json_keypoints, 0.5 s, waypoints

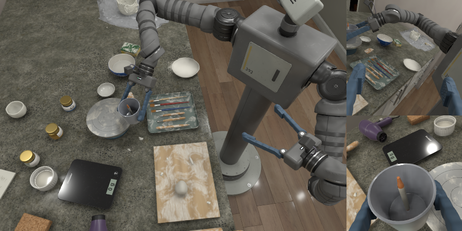R 574 -272 170, 75 24 -61, 25 -97 -8, 83. L 364 143 325, -18 -95 -24, -97 13 20, 124. Camera 833 218 974, -38 -38 -84, -70 71 0
{"right": {"points": [484.1, -301.4, 244.0, 561.4, -222.6, 174.3, 587.1, -321.8, 166.4]}, "left": {"points": [385.9, 257.6, 354.0, 294.5, 152.5, 339.9, 434.2, 133.7, 310.4]}}

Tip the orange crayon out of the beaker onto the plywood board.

{"right": {"points": [471.6, -198.1, 260.8, 515.8, -103.8, 183.1, 540.5, -194.7, 150.7]}, "left": {"points": [385.8, 257.7, 354.0, 294.5, 152.6, 339.9, 434.2, 133.8, 310.4]}}
